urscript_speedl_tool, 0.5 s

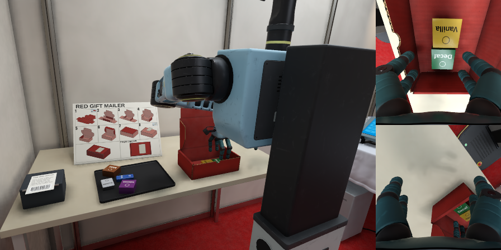R 335 367 992, 0 100 0, -36 0 -93, 112, tips 18 -66 131, 19 66 131, -19 66 131, -19 -66 131. L 164 410 946, 0 100 1, -41 0 91, 78, tips 19 47 131, 19 -47 131, -19 -46 131, -19 46 131. Base. Camera 1273, 1 28 96, 100 -4 0

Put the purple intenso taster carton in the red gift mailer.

speedl(in_tool([0.000, 0.001, 0.000, 0.00, 0.00, 0.00]), a=5) # right
rq_move(0) # right
set_thumb([0.000, 0.000, 0.000]) # right
set_index([0.000, 0.000, 0.000]) # right
set_middle([0.000, 0.000, 0.000]) # right
set_ring([0.000, 0.000, 0.000]) # right
speedl(in_tool([0.258, -0.048, -0.031, 0.00, 0.00, 0.00]), a=5) # left
rq_move(64) # left
set_thumb([0.000, -0.002, 0.000]) # left
set_index([0.000, 0.003, 0.000]) # left
set_middle([0.000, 0.003, 0.001]) # left
set_ring([0.000, -0.003, 0.000]) # left
set_base([0.000, 0.000, 0.000])
